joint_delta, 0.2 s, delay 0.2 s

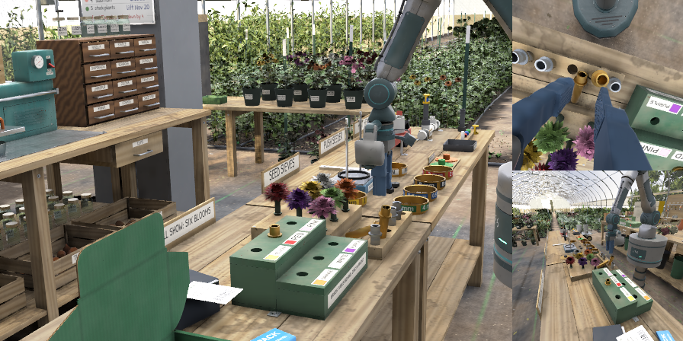R joints 14 29 127 0 24 8, 440 -100 160, 0 0 -100, 37 93 0, 36. Torso joints 271. Base. Camera 642 1566 613, 6 -97 -23, -100 -6 -3

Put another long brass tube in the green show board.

R454488539338448700500 B500500500
